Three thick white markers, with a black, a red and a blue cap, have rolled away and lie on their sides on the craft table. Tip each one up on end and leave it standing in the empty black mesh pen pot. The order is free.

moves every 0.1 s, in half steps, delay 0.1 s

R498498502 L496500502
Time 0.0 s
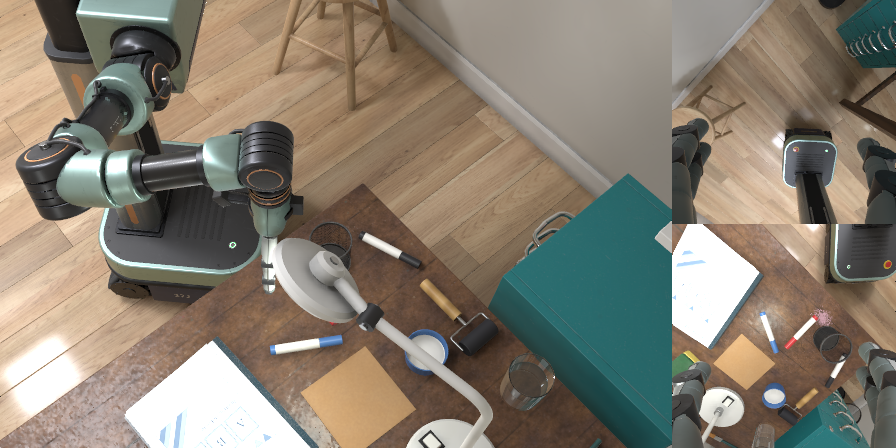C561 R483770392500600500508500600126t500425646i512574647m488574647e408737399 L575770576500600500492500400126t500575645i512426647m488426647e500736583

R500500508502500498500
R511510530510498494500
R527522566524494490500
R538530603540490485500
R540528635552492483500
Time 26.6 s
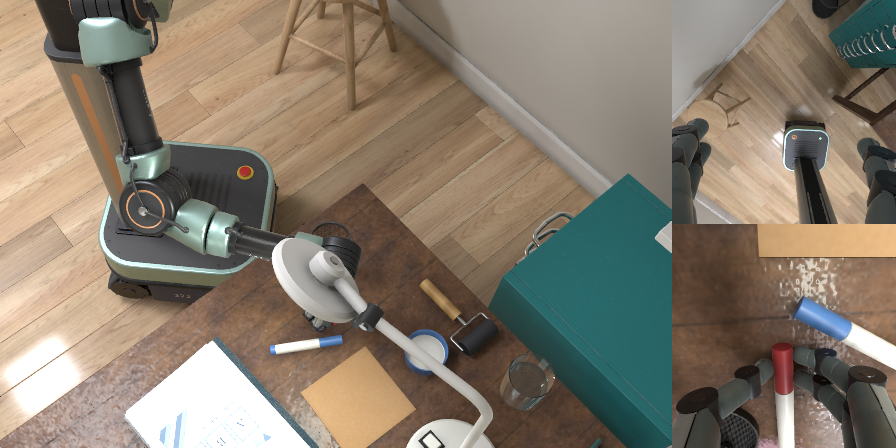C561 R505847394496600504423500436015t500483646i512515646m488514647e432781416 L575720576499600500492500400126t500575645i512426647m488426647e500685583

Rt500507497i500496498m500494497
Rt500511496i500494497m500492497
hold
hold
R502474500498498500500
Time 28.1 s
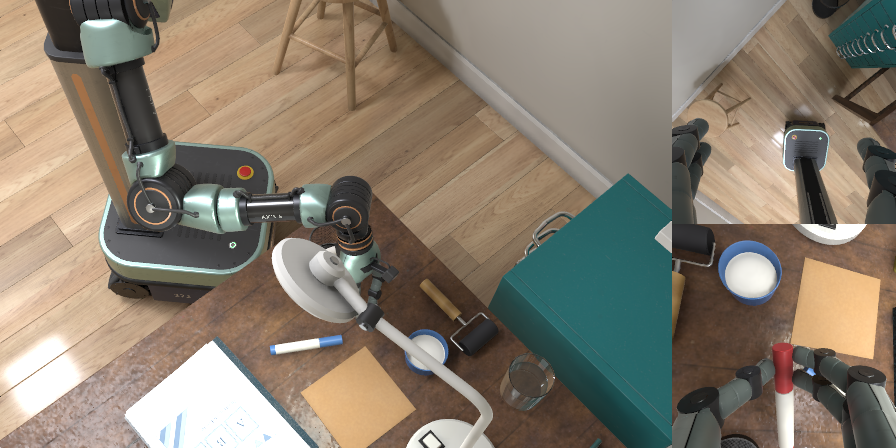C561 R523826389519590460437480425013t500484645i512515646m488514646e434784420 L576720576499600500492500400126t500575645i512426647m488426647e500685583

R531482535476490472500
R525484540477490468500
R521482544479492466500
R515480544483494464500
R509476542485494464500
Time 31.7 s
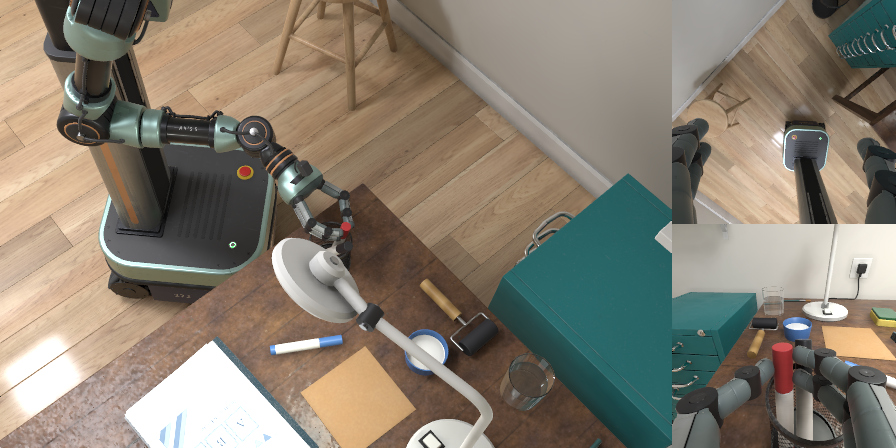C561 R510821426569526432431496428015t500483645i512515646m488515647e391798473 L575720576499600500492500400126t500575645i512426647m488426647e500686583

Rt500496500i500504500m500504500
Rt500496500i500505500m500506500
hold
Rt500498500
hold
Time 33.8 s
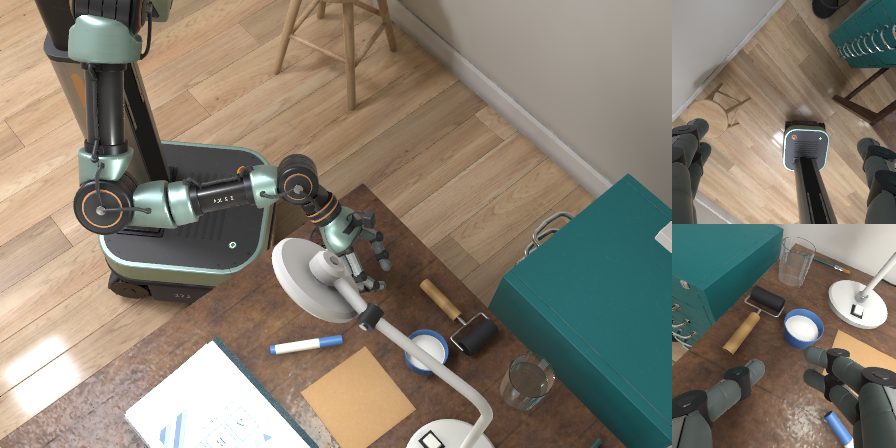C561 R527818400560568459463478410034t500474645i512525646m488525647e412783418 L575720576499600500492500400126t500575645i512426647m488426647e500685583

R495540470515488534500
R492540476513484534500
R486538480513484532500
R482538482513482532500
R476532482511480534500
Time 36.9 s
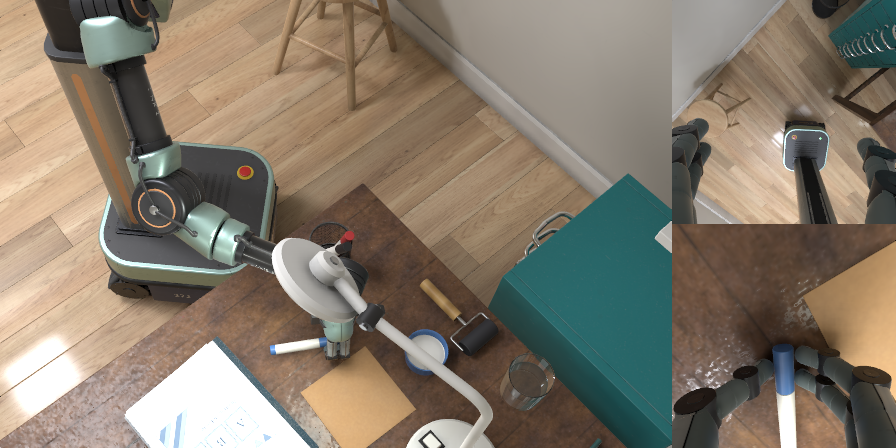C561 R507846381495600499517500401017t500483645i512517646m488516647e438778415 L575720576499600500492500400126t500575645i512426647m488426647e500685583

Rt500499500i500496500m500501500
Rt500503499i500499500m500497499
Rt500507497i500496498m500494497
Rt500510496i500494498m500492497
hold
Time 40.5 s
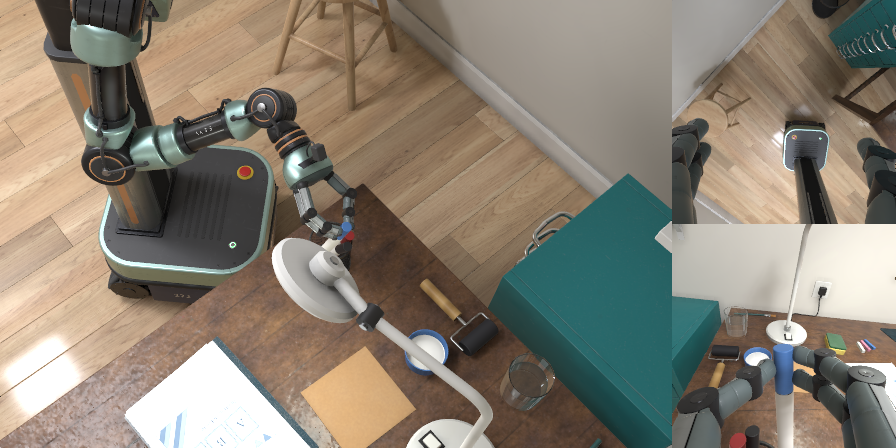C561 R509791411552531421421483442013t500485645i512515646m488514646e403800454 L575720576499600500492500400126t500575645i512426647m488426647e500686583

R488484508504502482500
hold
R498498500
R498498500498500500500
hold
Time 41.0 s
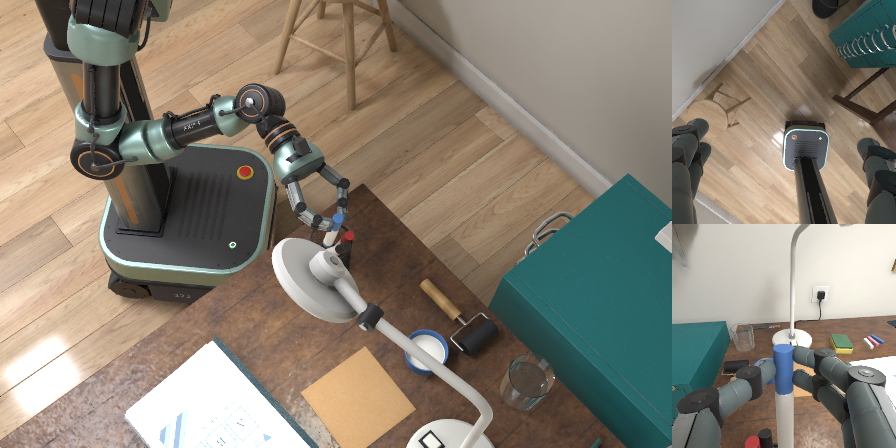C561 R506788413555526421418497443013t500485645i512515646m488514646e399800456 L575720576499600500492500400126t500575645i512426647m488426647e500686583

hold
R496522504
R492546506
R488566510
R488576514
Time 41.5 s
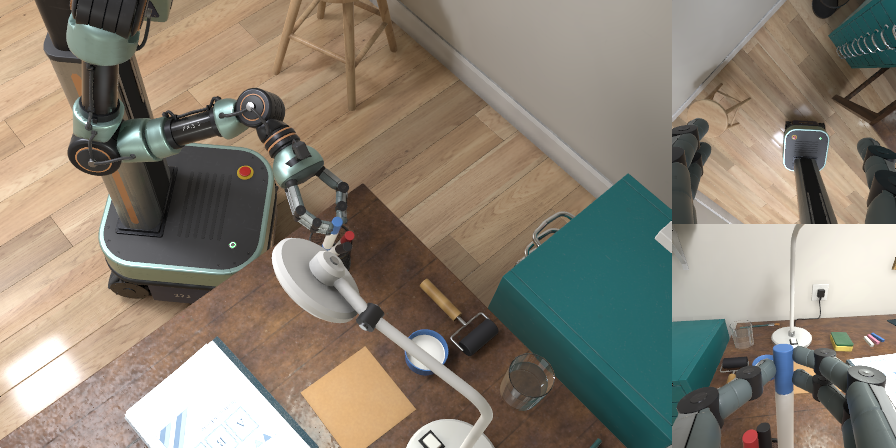C561 R506793414555526420418496443013t500485645i512515646m488514646e397800459 L575720576499600500492500400126t500575645i512426647m488426647e500686583

R488578514
R488578514t500508497i500493497
R488566512
R490556510
R492540508
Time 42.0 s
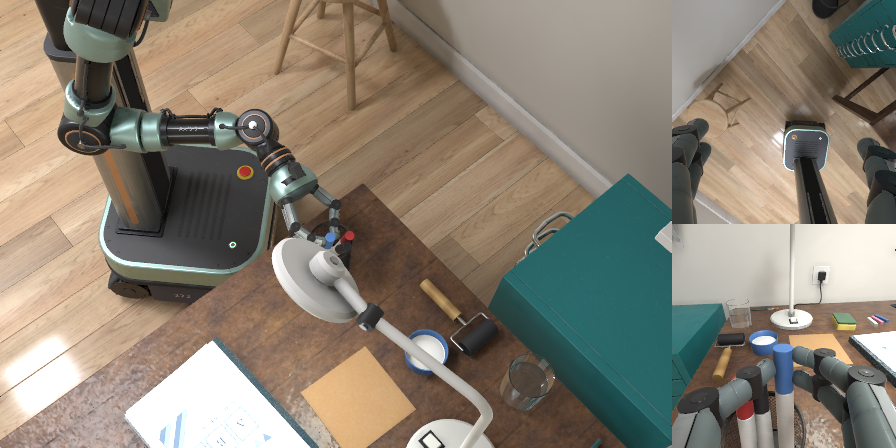C561 R503813417555525420418496443013t500485645i512514646m488514646e391799469 L575720576499600500492500400126t500575645i512426647m488426647e500686583

R494528506t500506498i500495498m500495498
R496514504t500502499i500498499m500498499
Rt500499500i500501500m500501500
R498500500t500498500i500502500m500502500
Rt500497500i500503500m500503500
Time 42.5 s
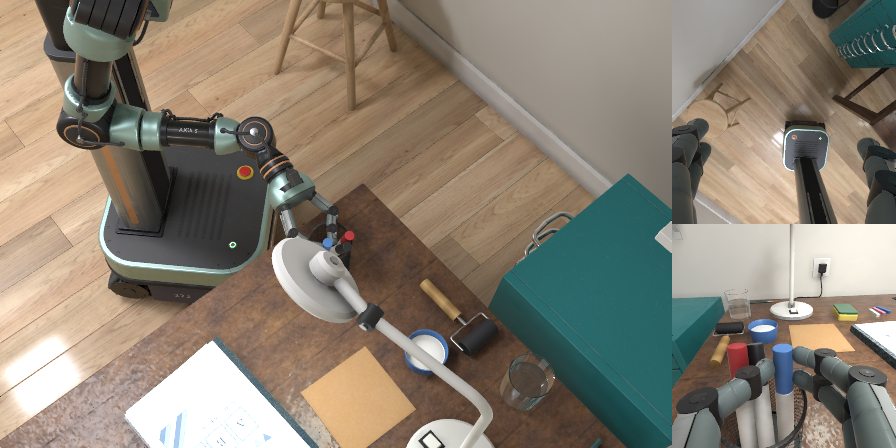C561 R502820418555526420418496443015t500483645i512516646m488515646e391798471 L575720576499600500491500400126t500575645i512426647m488426647e500686583

R498498500t500496500i500504500m500504500
Rt500496500i500504500m500506500
Rt500497500i500504500
hold
hold
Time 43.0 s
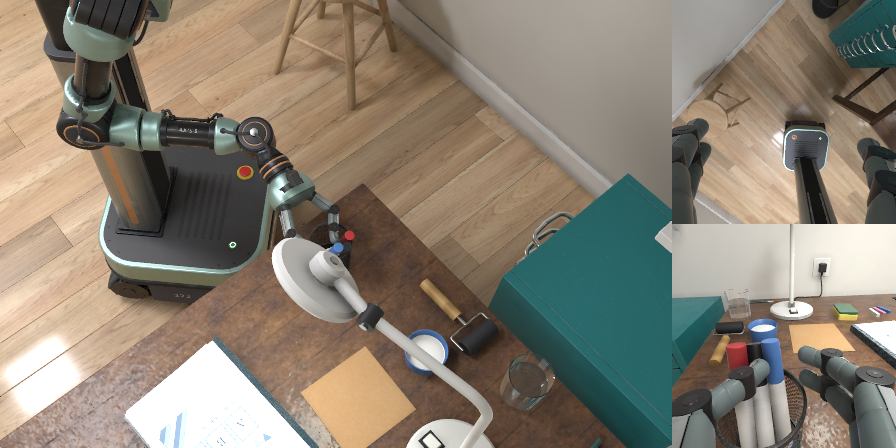C561 R502820418555526420418496443026t500478645i512521646m488521646e391798471 L575720576499600500492500400126t500575645i512426647m488426647e500686583

Rt500499500
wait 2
R488478508
R478456516
R476432516
R484414512
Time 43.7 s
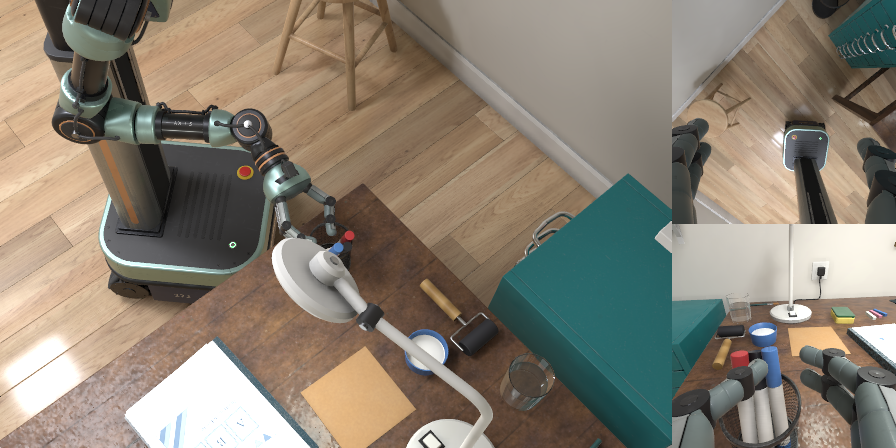C561 R499812421555526420418496443028t500477645i512522646m488522646e387797475 L575720576499600500492500400126t500575645i512426647m488426647e500686583

R498406500
R510406490
R518416484
R518434484
R510462490
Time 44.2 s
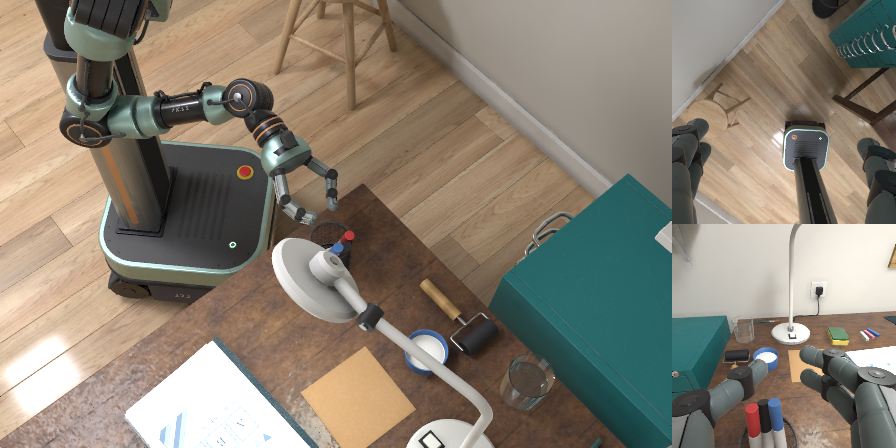C561 R501791419555526420418496442028t500477645i512522646m488522646e392799472 L575720576499600500492500400126t500575645i512426647m488426647e500686583

R502484498
hold
hold
hold
hold
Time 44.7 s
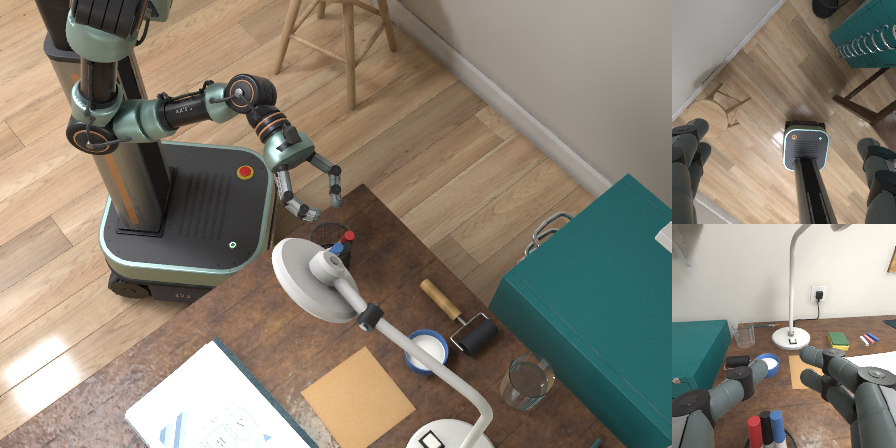C561 R502788419555526420418496443028t500477645i512522646m488522646e395800469 L575720576499600500491500400126t500575645i512426647m488426647e500686583

hold
R498498500
hold
hold
hold
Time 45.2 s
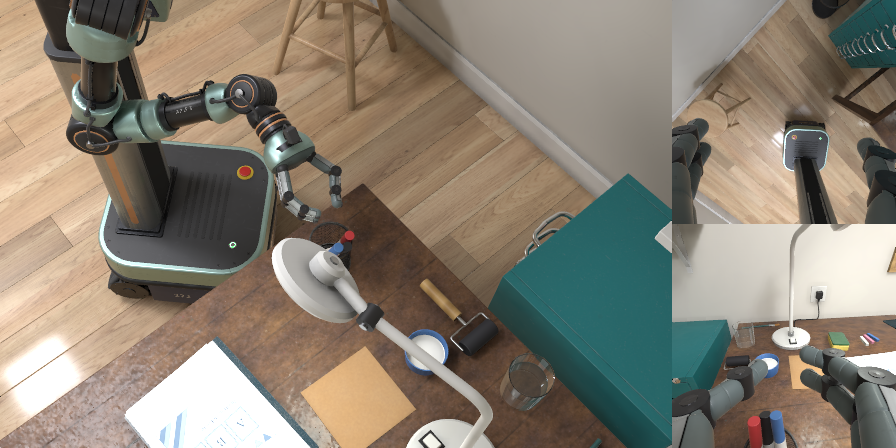C561 R502788418555526420418496443028t500477645i512522646m488522646e395800469 L575720576499600500492500400126t500575645i512426647m488426647e500686583

hold
hold
hold
hold
hold
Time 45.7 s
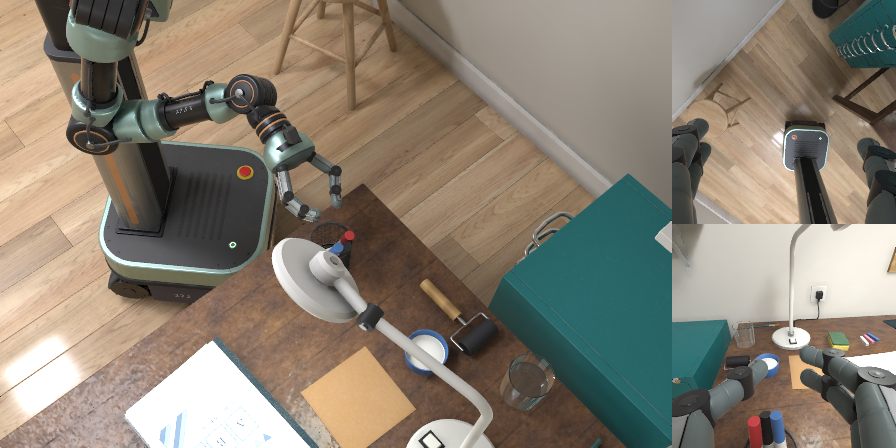C561 R502788418555526420418496443028t500477645i512522646m488522646e395800469 L575720576499600500492500400126t500575645i512426647m488426647e500686583

done
